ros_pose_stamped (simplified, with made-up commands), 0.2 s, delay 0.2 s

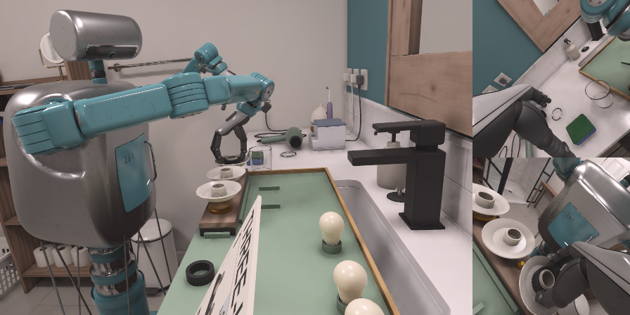R 425 54 110, 1 0 -100, -98 -21 -1, 46, tips 15 16 125, 24 77 125, 7 77 126. L 428 333 227, 0 0 -100, -100 0 0, 96, tips 15 12 123, 21 -106 124, 4 -106 125. Base. Camera 567 -836 368, -14 95 -28, 99 11 -9
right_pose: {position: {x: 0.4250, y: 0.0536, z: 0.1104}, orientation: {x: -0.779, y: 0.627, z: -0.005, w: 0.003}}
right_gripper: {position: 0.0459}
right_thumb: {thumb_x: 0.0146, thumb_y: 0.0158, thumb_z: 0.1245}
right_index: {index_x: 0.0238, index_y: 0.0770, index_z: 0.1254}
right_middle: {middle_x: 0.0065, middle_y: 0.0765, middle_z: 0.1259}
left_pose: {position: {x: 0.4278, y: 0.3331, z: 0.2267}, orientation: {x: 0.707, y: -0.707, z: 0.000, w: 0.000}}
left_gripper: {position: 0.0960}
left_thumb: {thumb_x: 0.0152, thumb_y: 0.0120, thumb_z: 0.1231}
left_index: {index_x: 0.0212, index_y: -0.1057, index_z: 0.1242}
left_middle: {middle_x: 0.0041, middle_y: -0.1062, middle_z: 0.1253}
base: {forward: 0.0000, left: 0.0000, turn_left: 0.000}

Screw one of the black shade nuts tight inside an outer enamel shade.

right_pose: {position: {x: 0.4257, y: 0.0535, z: 0.1100}, orientation: {x: -0.450, y: 0.893, z: -0.002, w: 0.005}}
right_gripper: {position: 0.0273}
right_thumb: {thumb_x: 0.0177, thumb_y: 0.0445, thumb_z: 0.1174}
right_index: {index_x: 0.0226, index_y: 0.0627, index_z: 0.1223}
right_middle: {middle_x: 0.0055, middle_y: 0.0622, middle_z: 0.1206}
left_pose: {position: {x: 0.4281, y: 0.3332, z: 0.2266}, orientation: {x: 0.707, y: -0.707, z: 0.000, w: 0.000}}
